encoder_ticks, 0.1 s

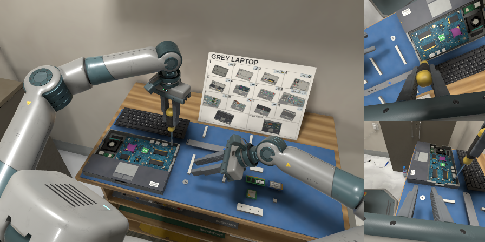R joints 84 75 -87 131 -66 42 -35, 467 -183 940, 15 78 -61, 98 -19 -1, 32. L joints 104 3 -90 75 104 -95 -134, 620 -82 1002, -1 0 -100, 45 89 0, 29. Torso joints 608. Base. Camera -56 -180 1696, 69 6 -72, 8 -100 0
3006,2900,1054,3544,1294,2526,1655,32,3233,2084,1028,2905,3226,971,522,29,608,0,0,2048

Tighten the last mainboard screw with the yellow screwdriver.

3005,2900,1054,3544,1294,2526,1654,32,3250,2088,1002,2907,3249,992,924,20,608,0,0,2048
